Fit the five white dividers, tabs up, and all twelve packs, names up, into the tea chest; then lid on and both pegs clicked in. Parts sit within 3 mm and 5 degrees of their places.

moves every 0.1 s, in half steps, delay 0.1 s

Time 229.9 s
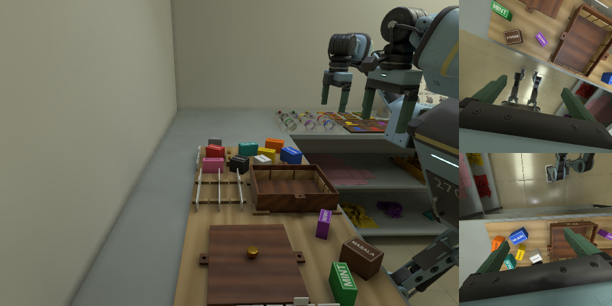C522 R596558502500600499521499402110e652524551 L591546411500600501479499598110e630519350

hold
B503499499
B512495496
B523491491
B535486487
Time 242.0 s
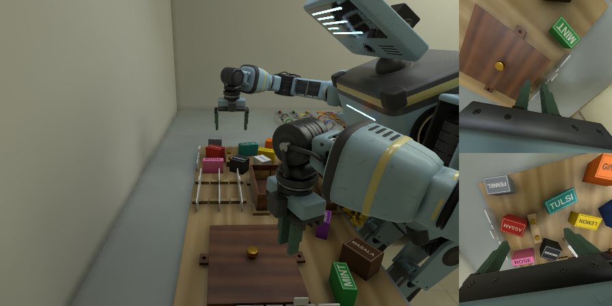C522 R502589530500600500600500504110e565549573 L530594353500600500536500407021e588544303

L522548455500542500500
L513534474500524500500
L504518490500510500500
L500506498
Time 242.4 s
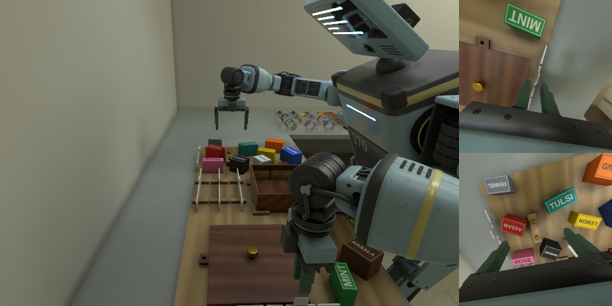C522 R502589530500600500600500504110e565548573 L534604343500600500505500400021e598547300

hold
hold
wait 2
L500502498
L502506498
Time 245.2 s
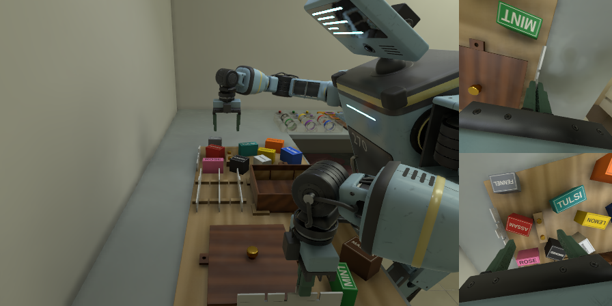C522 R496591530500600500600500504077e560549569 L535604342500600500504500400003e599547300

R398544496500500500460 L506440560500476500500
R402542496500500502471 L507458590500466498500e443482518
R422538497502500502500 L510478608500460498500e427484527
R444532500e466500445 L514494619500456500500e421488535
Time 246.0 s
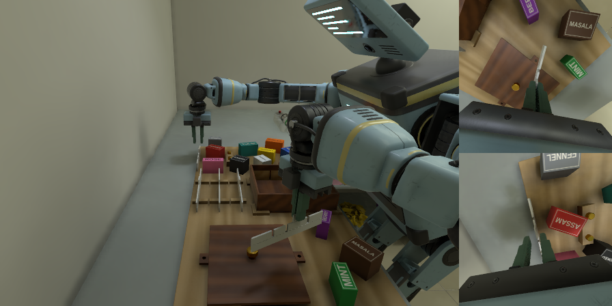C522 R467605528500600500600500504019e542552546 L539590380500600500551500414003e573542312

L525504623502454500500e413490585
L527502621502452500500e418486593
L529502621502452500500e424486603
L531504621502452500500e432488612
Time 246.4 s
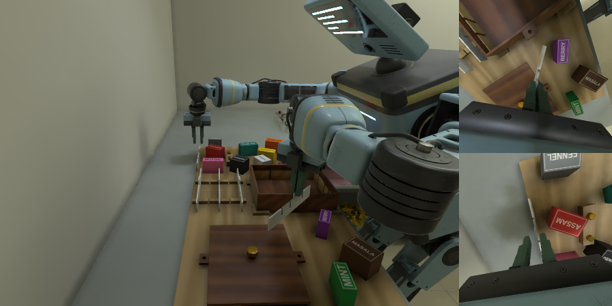C522 R467605529500600500600500504019e542552546 L544591407500600501577501436003e554540330

L533502621504452500500
L535502621502454498500
L537504623502454498500
L539504622502454500500
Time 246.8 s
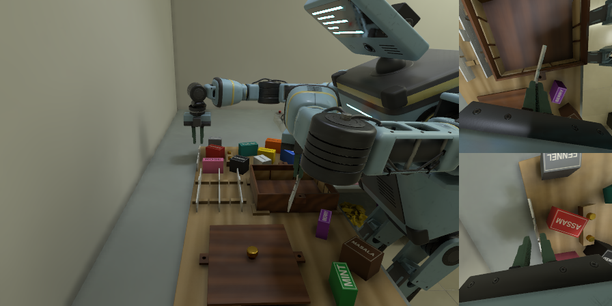C522 R467605529500600500600500504019e542552546 L551592433500600502594501466003e541538356

L540502612502456500500e486490618
L536502595502462498500e496488602
L526502567502474498500
L515502539502484500500
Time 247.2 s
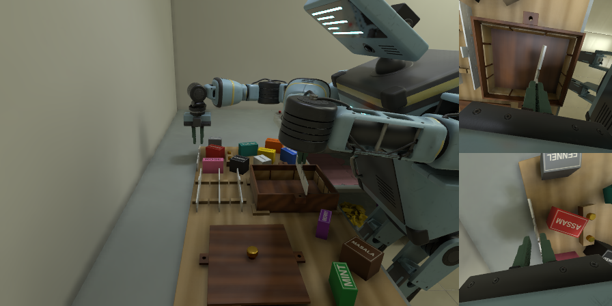C522 R467605529500600500600500504019e542552546 L559592457500600502600500497003e537536382

L505502516
hold
hold
L500500500
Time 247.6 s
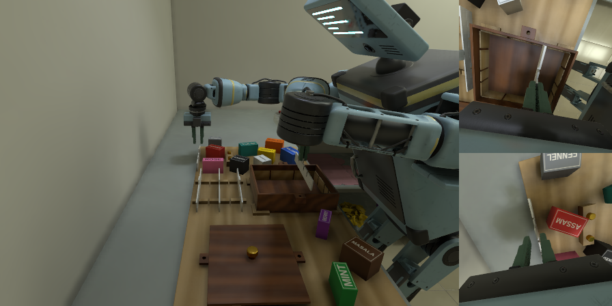C522 R467605529500600500600500504019e542552546 L561593462500600503600500504003e538536388

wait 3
L492496500
L478494499
L446494498
L414498499498500500500
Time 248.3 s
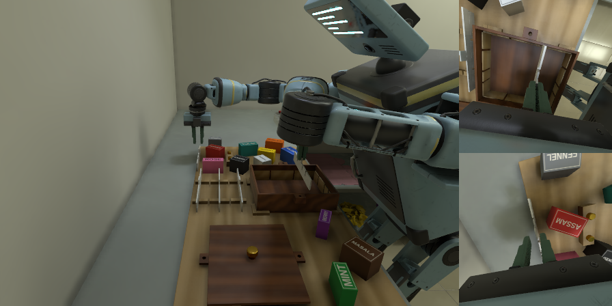C522 R467605529500600500600500504019e542552546 L559592462500600503600500504003e537536387

L388502498
L376504497498500500500
L380506495e500500500
L396506498498500502500e500502510
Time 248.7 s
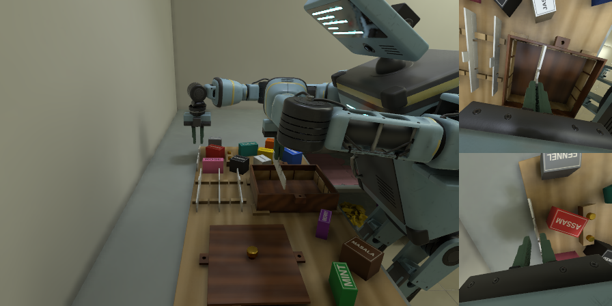C522 R467605529500600500600500504019e542552546 L537592461501600502600499504003e537538384

L430504499e500504512
L464506501e500504508
L486502501
hold
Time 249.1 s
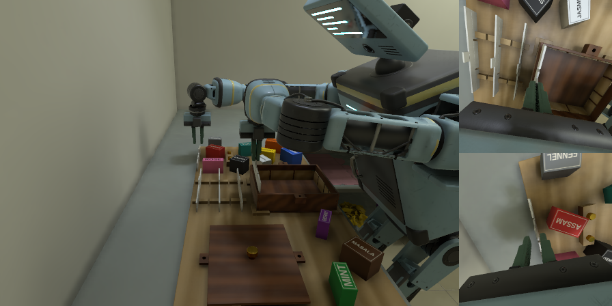C522 R467605529500600500600500504019e542552546 L521593461501600501600499505003e537539385

hold
hold
L498504500500502502509
L498506500
L498512500
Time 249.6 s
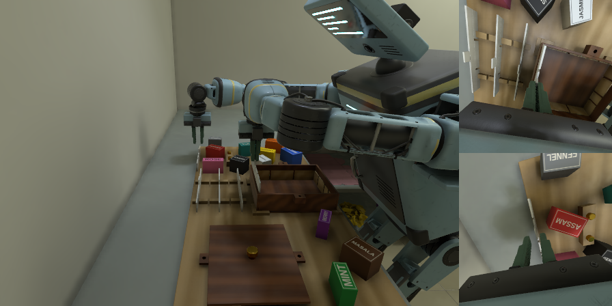C522 R467605529500600500600500504019e542552546 L521594461501600500600499505003e537539386

L500516500502502502509
L500518500
L500518500
L500514500500498500509
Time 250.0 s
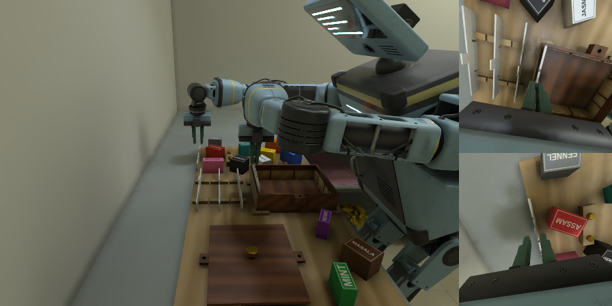C522 R467605529500600500600500504019e542552546 L521597461500600501600500504004e537540385

L498508502
hold
L500506500
L500504500500502500509
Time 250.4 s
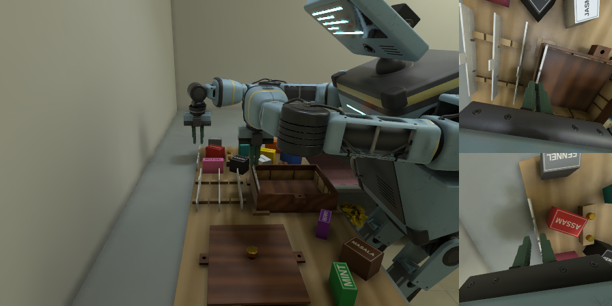C522 R467605529500600500600500504019e542552546 L521598461500600501600500505005e537541386

hold
hold
L500490500500500502490
L506482500
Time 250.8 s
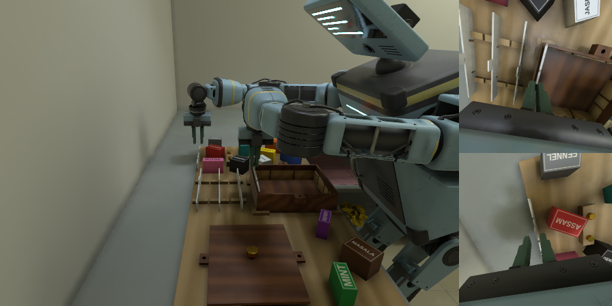C522 R467605529500600500600500504019e542552546 L521599461500600501600500504005e537542385

L518474501
L538472501
L572482503502500500500
L598496502502500500500e500492490
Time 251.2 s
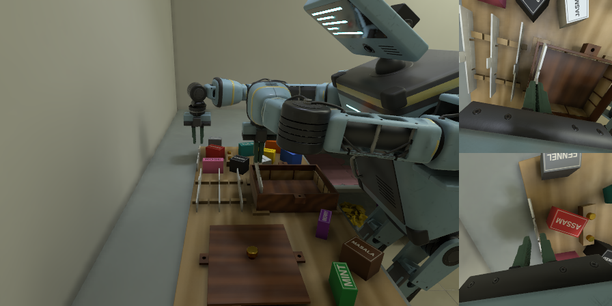C522 R467605529500600500600500504019e542552546 L525594461500600501600500504003e537539385

L612504502e502488502
L614504504502500500500
L604504504502500498500
L588506501
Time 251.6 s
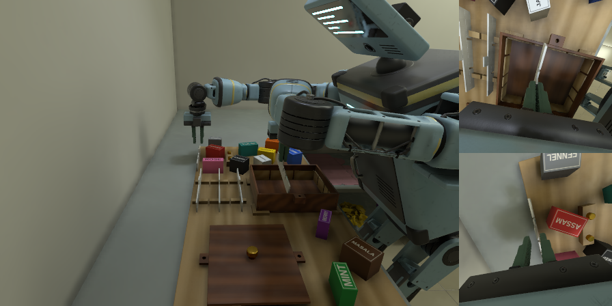C522 R467605529499600500600501504019e542552546 L548594462499600503600501504003e537537385

L558504502
L530504501
L512502500
hold
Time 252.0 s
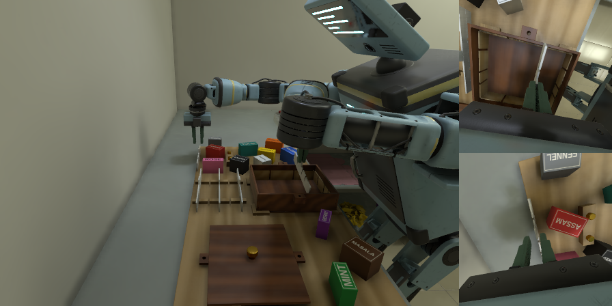C522 R467605529500600500600500504019e542552546 L561595462500600503600500504003e537538388

hold
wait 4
L500492500
L498482500
L490470500
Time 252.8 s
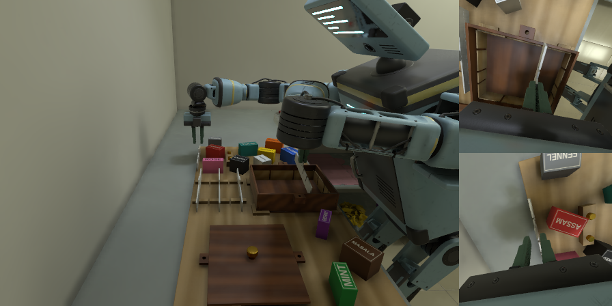C522 R467605529500600500600500504019e542552546 L561594462500600503600500504003e537538388

L478468499
L452480498
L424494499
L400502496498500500500e499502484
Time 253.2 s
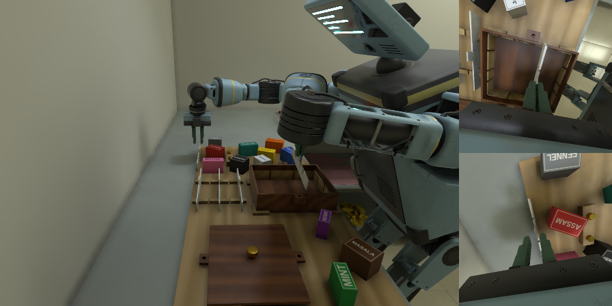C522 R467605529500600500600500504019e542552546 L556589462500600503600500504003e538535386

L386506496e498504490
L386506498498500502500e500502498
L394506498
L420504499
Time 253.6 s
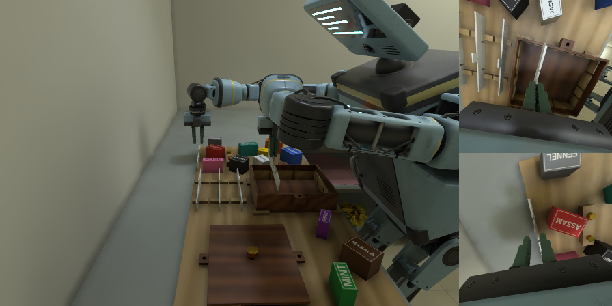C522 R467605529500600500600500504019e542552546 L533590461501600502600499504003e537536384

L448506498
L474502499
L492502500498500500500
hold
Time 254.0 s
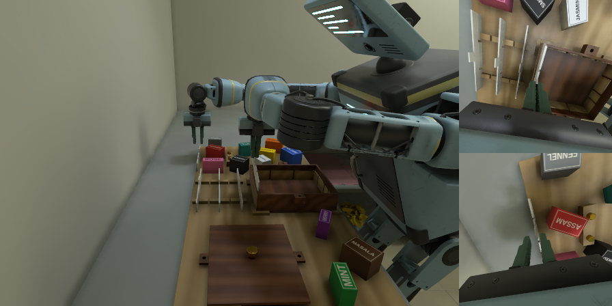C522 R467605529500600500600500504019e542552546 L521591461500600501600500504003e537538385

L502500502500500500500
hold
hold
L500500500500500500509
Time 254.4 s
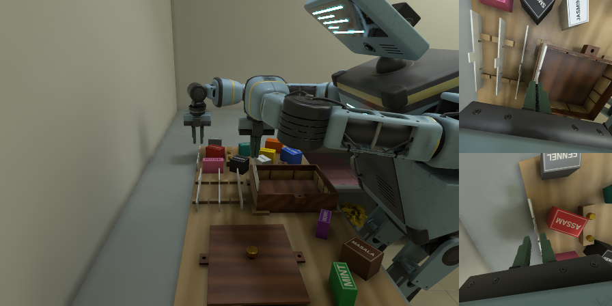C522 R467605529500600500600500504019e542552546 L521591461500600501600500504003e537538386

L500502500
L500508500
L500512500
L500518500500500500509
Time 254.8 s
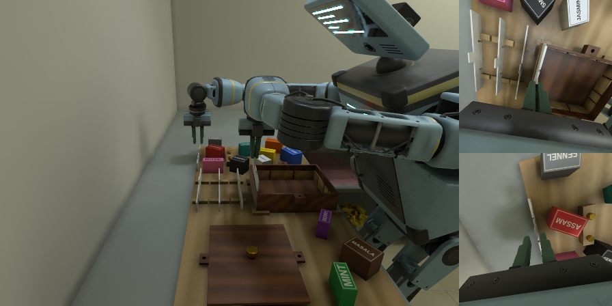C522 R467605529500600500600500504019e542552546 L521591461500600501600500504003e537538386

L500520500
L500522500
L500522500
L500518500
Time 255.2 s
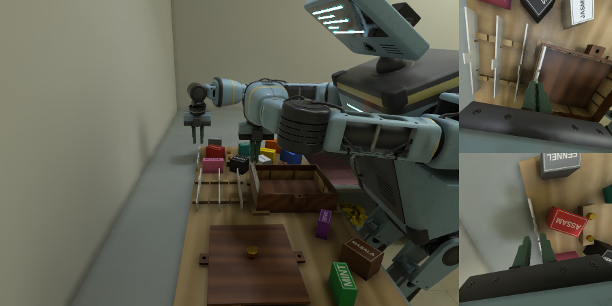C522 R467605529500600500600500504019e542552546 L521595461500600501600500504004e537540386

L500516498
L500514498
hold
hold
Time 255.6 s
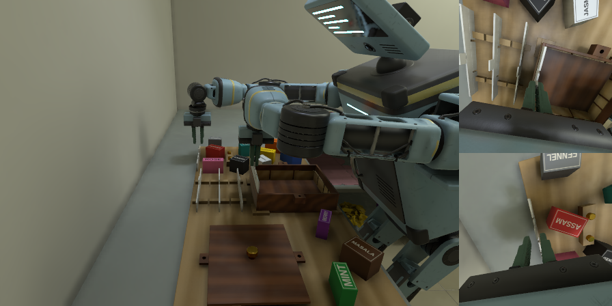C522 R467605529500600500600500504019e542552546 L521598461500600501600500504004e537542385

hold
L500494500500500500490
L502486500
L514474501
L530470501e500480496
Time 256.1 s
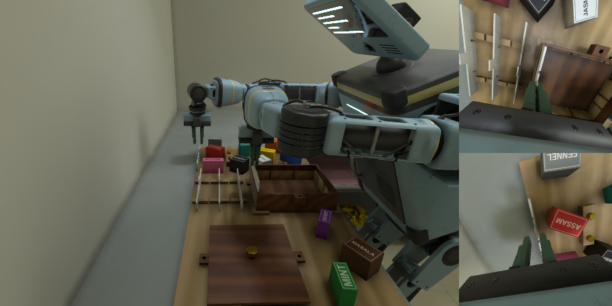C522 R467605529500600500600500504019e542552546 L521597461500600501600500504003e537541385

L560480502e500480492
L588494501502500500500e500490492
L606500502e500496494
L614504502502500498500e500500502
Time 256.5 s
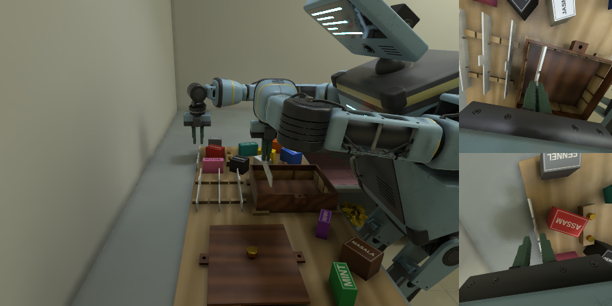C522 R467605529500600500600500504019e542552546 L533593461499600502600501504003e537538384

R500502500 L610506504502500498500e500500510
L596504504e501496518
L570504503
L540504502
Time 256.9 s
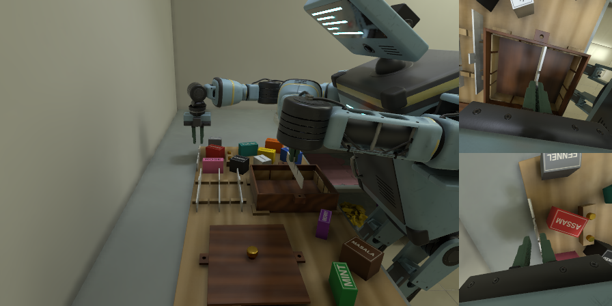C522 R467605529500600500600500504019e542552546 L556594462499600503600501504003e537537386

L518504501
hold
hold
L500500500502500500500
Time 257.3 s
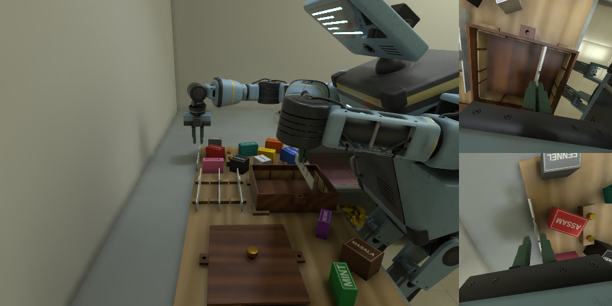C522 R467605529500600500600500504019e542552546 L561594462500600503600500504003e537538388

hold
hold
hold
L498504502500500500505
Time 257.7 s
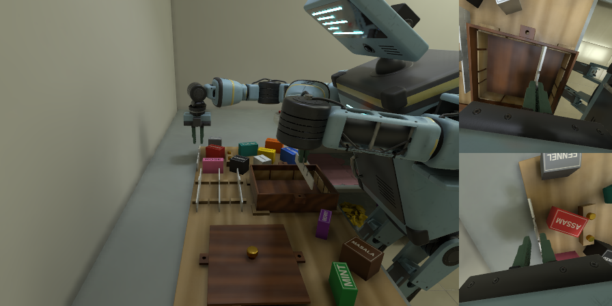C522 R467605529500600500600500504019e542552546 L561595462500600504600500504003e537538387

L498508504
L500512504
L500512502
L500512502502500500500
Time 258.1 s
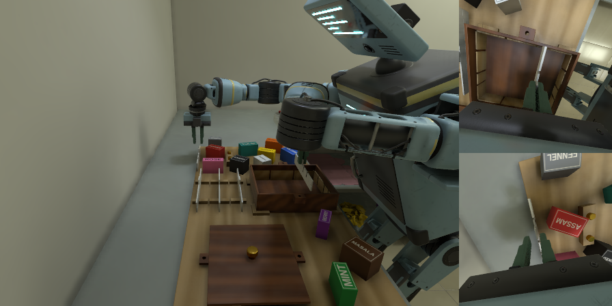C522 R467605529500600500600500504019e542552546 L561596463500600504600500504003e537539388

L500512500
L500508496
hold
L500504498500500494500
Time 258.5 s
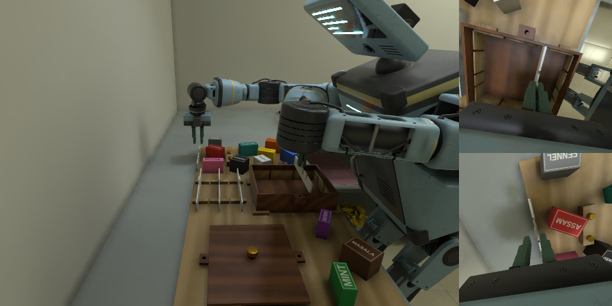C522 R467605529500600500600500504019e542552546 L561598462500600505600500504003e537540387

L500510500498500490500
L498518502496500488500
L498522502494502490500
L500522502496500494500
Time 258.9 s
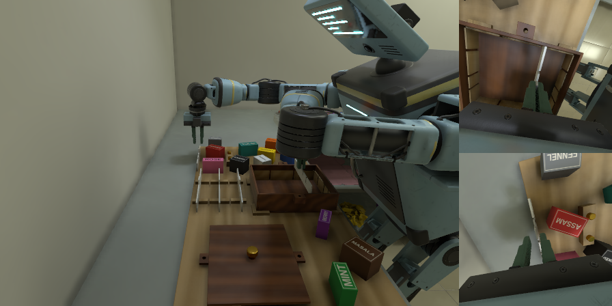C522 R467605529500600500600500504019e542552546 L561601463507600503600493504003e537543387

L500518502
L498512500500500500500
L496506500
hold
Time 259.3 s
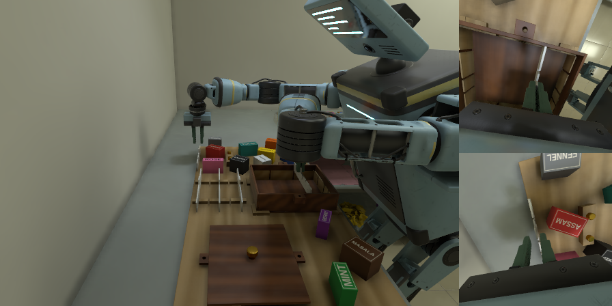C522 R467605529499600500600500504019e542552546 L561604463509600502600491504003e537545388

L494506500
L492506500
hold
L498504498500500504500
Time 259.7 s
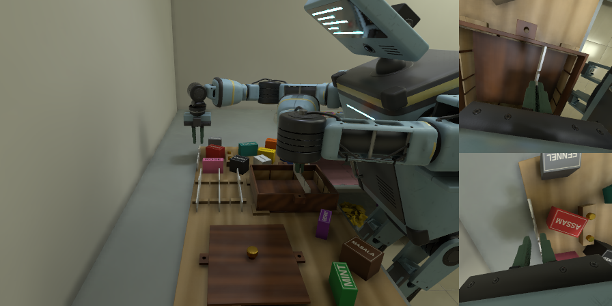C522 R467605529500600500600500504019e542552546 L560604463509600502599491504003e537546387

L500502498502500510500
L502504500500500512500
L504506500500500510500
L504510500500500508500
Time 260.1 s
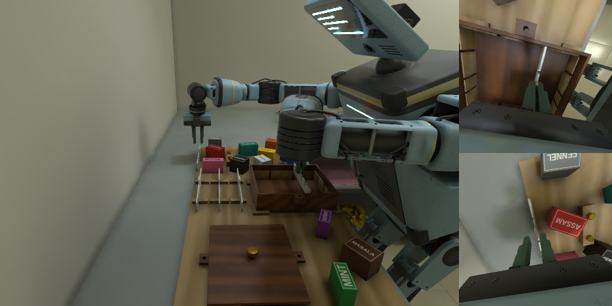C522 R467605529500600500600500504019e542552546 L561605463504600502600496504003e537545388

L502510500500500506500
L500506500
L500502500
hold
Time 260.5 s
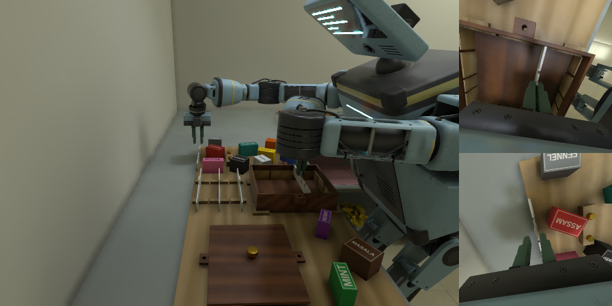C522 R467605529500600500600500504019e542552546 L561607463500600502600500504003e537545389

hold
L500508500
L500518500
L500526500
L500528500
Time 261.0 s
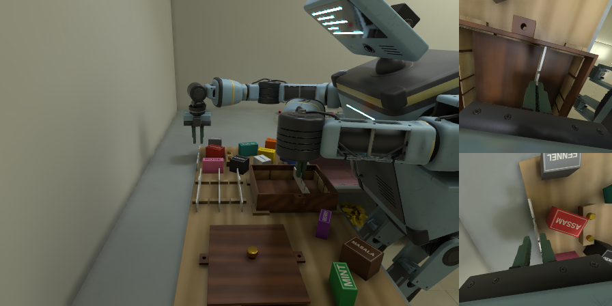C522 R467605529500600500600500504019e542552546 L561609463500600502600500504003e537546389

L500524500e500506502
L500516500
L500508500
hold
